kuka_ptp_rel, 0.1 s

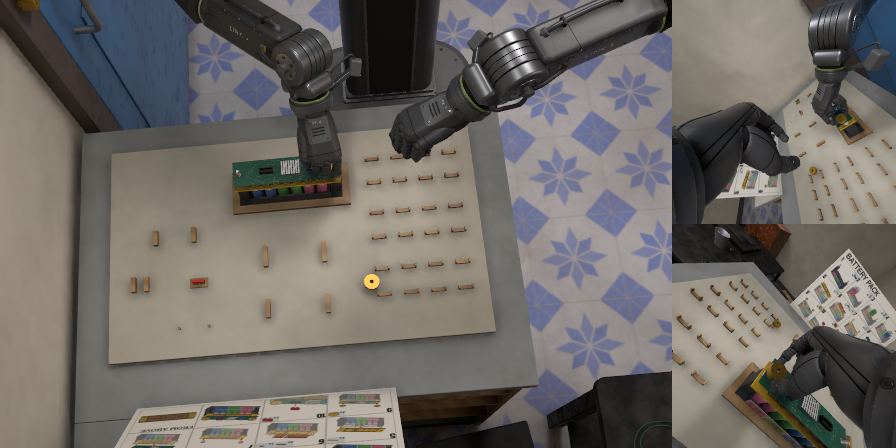R joints 5 33 -36 120 7 -72 39, 427 -144 115, 0 0 -100, 99 13 0, 11, tips 10 23 105, 16 54 106, 6 38 58, -8 35 52, -18 33 47. L joints 74 35 -84 106 81 -45 -14, 483 -21 283, 12 -13 -98, -16 98 -15, 13, tips 12 -21 105, 13 -57 105, 6 -37 62, -8 -34 55, -18 -32 50. Torso joints 922. Base. Camera 961 -103 1364, -32 -3 -95, 7 100 -6

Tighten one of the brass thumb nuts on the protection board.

R: GRIP(0.0)
R: SET_thumb({thumb_x -0.8, thumb_y -6.4, thumb_z 2.0})
R: SET_index({index_x -1.7, index_y 6.0, index_z 1.9})
L: PTP_REL {A1 -0.01, A2 0.02, A3 0.01, A4 -0.01, A5 0.03, A6 0.01, A7 -0.05}
L: GRIP(13.2)
